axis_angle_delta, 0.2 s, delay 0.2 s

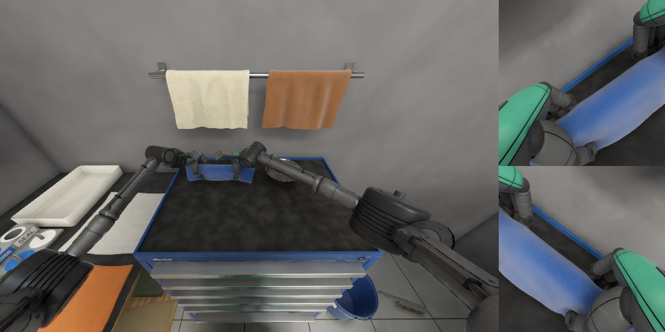R 630 59 133, 10 20 -97, 97 18 14, 16, tips 16 25 124, 21 59 125, 3 53 126, -12 49 122, -28 90 109. L 630 190 133, 10 -21 -97, -97 19 -14, 18, tips 16 -29 124, 21 -65 125, 4 -60 125, -13 -58 122, -28 -59 109. Base. Head 0 36. Camera 100 0 580, 79 0 -61, 0 -100 0

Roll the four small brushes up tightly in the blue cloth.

right position: -0.1 0.0 0.0; rotation: 0.49 -0.87 -0.04 0.1; gripper: 0.1; thumb: -0.1 1.2 -0.3; index: 0.0 -0.6 -0.2; middle: 0.1 -0.6 -0.2; ring: 0.0 0.0 0.0; little: 0.0 0.0 0.0
left position: -0.1 0.0 0.0; rotation: -0.17 -0.60 0.78 0.1; gripper: 0.4; thumb: 0.0 -1.0 -0.3; index: 0.0 0.5 -0.1; middle: 0.0 0.3 -0.1; ring: 0.0 0.1 -0.1; little: 0.0 0.0 0.0
base: 0.0 0.0 0.0
head: -0.1 0.0
